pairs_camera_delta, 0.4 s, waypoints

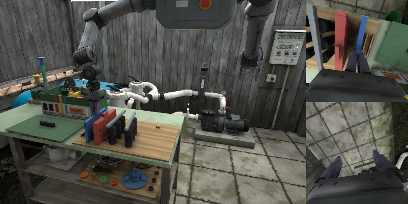R 688 -167 1343, -2 94 35, -90 -17 40, 94. L -301 49 978, -2 94 35, -96 -11 24, 11. Base. Camera 1373, 2 -94 -35

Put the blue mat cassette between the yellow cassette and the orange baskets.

R: position x=+0 y=+0 z=+0 | L: position x=-7 y=-122 z=-31 rotation rx=+0.0 ry=-0.1 rz=+0.1 grip=-4 | base forward=+0 left=+0 turn_left=+0.0
